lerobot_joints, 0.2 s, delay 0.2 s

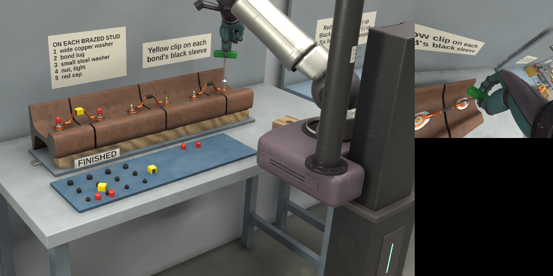R joints -22 55 -63 76 44 40 7, 682 -181 1036, 0 -1 -100, 71 -70 1, 14, tips 15 34 124, 24 62 125, 7 63 125, -10 41 58, -21 41 52. Torso joints 707. Base. Camera -711 1003 1539, 71 -57 -41, -61 -79 4
{"j1.pos": -22.2, "j2.pos": 55.4, "j3.pos": -63.0, "j4.pos": 75.7, "j5.pos": 44.1, "j6.pos": 39.9, "j7.pos": 7.2, "grip.pos": 15, "thumb_x.pos": 15.1, "thumb_y.pos": 33.6, "thumb_z.pos": 123.8, "index_x.pos": 24.1, "index_y.pos": 62.3, "index_z.pos": 125.2, "middle_x.pos": 7.3, "middle_y.pos": 62.9, "middle_z.pos": 124.9, "ring_x.pos": -9.9, "ring_y.pos": 41.1, "ring_z.pos": 57.5, "little_x.pos": -21.4, "little_y.pos": 40.8, "little_z.pos": 51.9, "t1.pos": 707.1, "forward.pos": 0.0, "left.pos": 0.0, "turn_left.pos": 0.0}

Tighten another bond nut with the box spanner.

{"j1.pos": -19.8, "j2.pos": 50.0, "j3.pos": -59.4, "j4.pos": 75.1, "j5.pos": 43.6, "j6.pos": 40.6, "j7.pos": -2.3, "grip.pos": 0, "thumb_x.pos": 18.1, "thumb_y.pos": 62.1, "thumb_z.pos": 111.2, "index_x.pos": 21.5, "index_y.pos": 47.2, "index_z.pos": 120.1, "middle_x.pos": 5.6, "middle_y.pos": 48.3, "middle_z.pos": 118.4, "ring_x.pos": -10.5, "ring_y.pos": 41.5, "ring_z.pos": 56.7, "little_x.pos": -21.1, "little_y.pos": 40.9, "little_z.pos": 51.7, "t1.pos": 707.2, "forward.pos": -0.2, "left.pos": 0.0, "turn_left.pos": 0.0}
